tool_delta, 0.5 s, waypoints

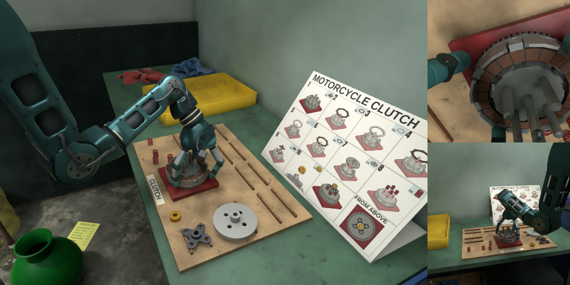R -38 487 583, 0 100 0, -94 0 34, 113, tips 0 -40 152, 65 37 153, -69 40 152. Base. Camera 546, 1 56 83, 100 -1 0

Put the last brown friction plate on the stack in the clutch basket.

R500500498500500500503t500499500i501500500m499501500 B500500500
